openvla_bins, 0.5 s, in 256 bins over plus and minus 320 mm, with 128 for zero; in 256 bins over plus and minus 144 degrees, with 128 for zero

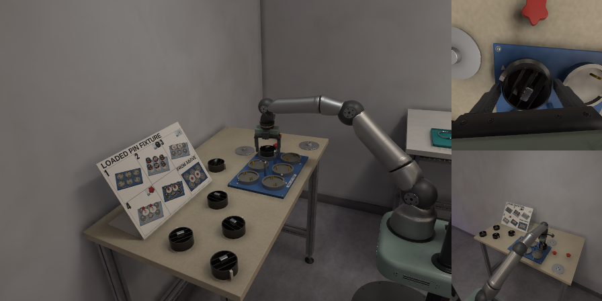R 206 -3 1480, 9 89 45, 94 7 -33, 95. Base. Camera 699, -8 -90 -43

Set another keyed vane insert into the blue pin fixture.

127 122 125 128 128 128 219 128 128 128
